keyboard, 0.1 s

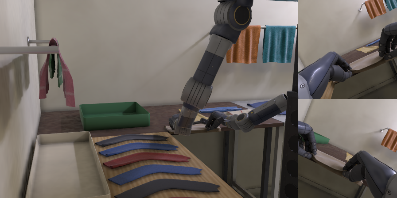R 301 455 1616, -44 72 53, -20 -66 73, 1, tips 15 36 125, 21 49 125, 4 54 126, -13 54 122, -28 54 109. L 164 455 1580, 13 72 68, 19 66 -73, 1, tips 15 -37 125, 21 -53 126, 4 -54 127, -13 -55 122, -28 -53 110. Base. Camera 468, 0 19 98, 100 0 0

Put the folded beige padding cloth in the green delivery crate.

R> a1 w1 x1 thumb 0 1 0 middle 0 -2 0 ring 1 -1 0 little 0 -2 0 L> r1 w1 x1 thumb 0 -2 -1 index 0 1 -1 middle 0 2 0
